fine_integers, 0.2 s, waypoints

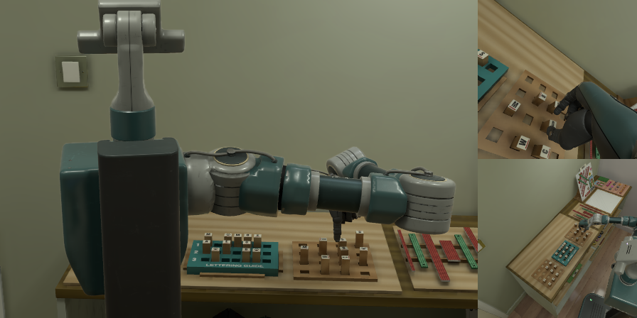R 396 -477 98, 0 1 -100, 96 -30 0, 12, tips 15 28 124, 15 66 125, 6 43 74, -10 40 66, -22 39 59. Base. Camera -1240 45 830, 94 -17 -31, -17 -98 0
39589,-47729,9833,-25261,-18613,-55,1151,1457,2789,12399,1486,6570,12526,636,4310,7371,-979,4004,6586,-2164,3938,5918,0,0,0

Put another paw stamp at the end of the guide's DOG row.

38903,-52351,9128,-25483,-18479,-13,1180,1466,2764,12403,1504,6507,12519,644,4345,7317,-980,4007,6602,-2148,3938,5922,3,14,0
